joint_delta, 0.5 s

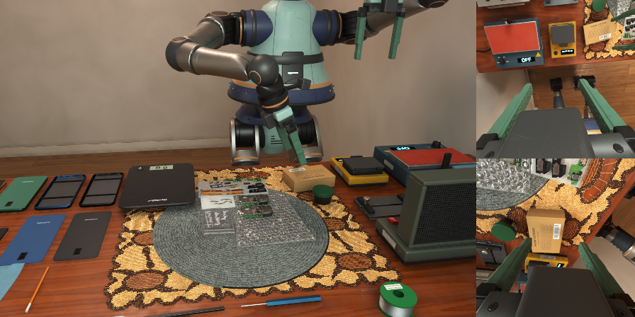R joints 80 29 -82 71 -78 79 -59, 517 -93 833, -10 39 -91, -99 -15 4, 80. L joints 115 28 -88 86 112 -105 61, 443 121 1057, 0 0 -100, 0 -100 0, 80. Torso joints 263. Camera 1332 -350 1186, -91 13 -40, 14 99 1

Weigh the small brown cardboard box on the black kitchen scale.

R554444454474466512542500
